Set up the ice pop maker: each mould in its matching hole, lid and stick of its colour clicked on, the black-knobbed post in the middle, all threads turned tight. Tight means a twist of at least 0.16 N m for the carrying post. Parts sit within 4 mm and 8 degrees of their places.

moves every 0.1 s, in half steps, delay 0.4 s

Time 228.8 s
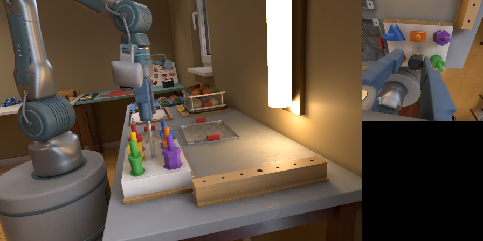C515 R469538415498600498492498400043e390433445

R514498510500384500500
R512498512500378500500
R510498515502378500500
R507498517502380500500
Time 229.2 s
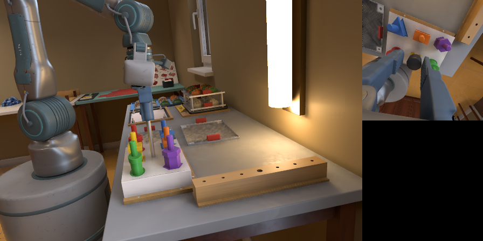C515 R471538415499600498528498404043e391433444

R503498520502380498500
R499498520500378498500
R493498519500378500500
R491498518500378500500
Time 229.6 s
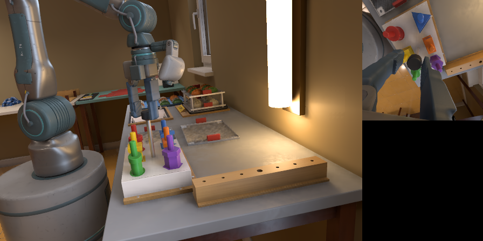C515 R474538418500600498591499459043e392433444

R486498516502380500500
R484496515502380500500
R481496511500380500500
R479498507500378500500
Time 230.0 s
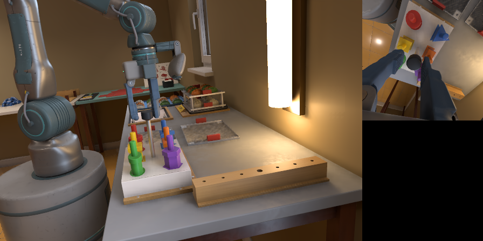C515 R474538421502600498591499542043e391433445

R478498501500378500500
R479498497500378500500
R481498495500378500500
R480498491500378502500
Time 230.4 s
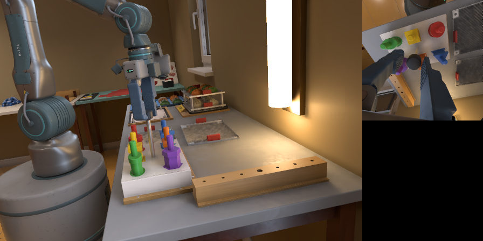C515 R471538424502600500528499596043e388433446

R484498488500380502500
R487498484500380500500
R489498483500378500500
R493498481500378500500
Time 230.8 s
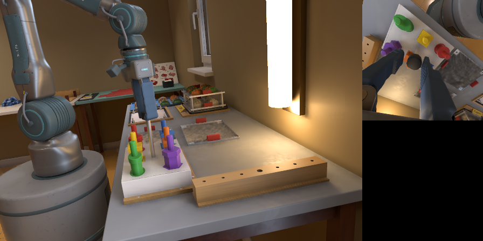C515 R467538423501600502445499584043e385433446

R500498484500388500500
R504498487500408500500
R505498493498436500500
hold
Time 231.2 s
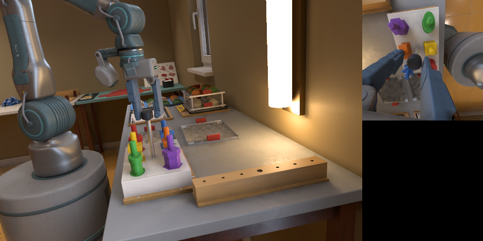C515 R465538420499600502401498514043e385433446

R500498500500492498460
R500498500500500498460
R498498500500500500460
R498498502500500500490
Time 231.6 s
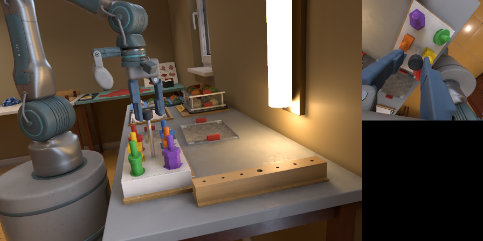C515 R466538418497600500410498457043e387433446

R496498503500516500490
R497498507500542500490
R496498511500572500500
R496498515500596498500
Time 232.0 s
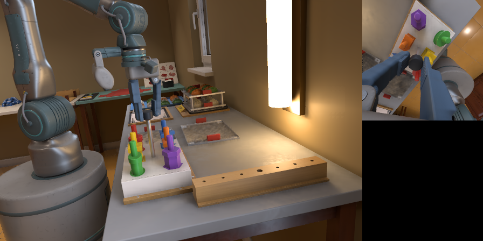C515 R466538418497600500410498456030e388433446

R499498516500612500500
R502498516500616500500
R504498514500618498500
R508498513500618498500
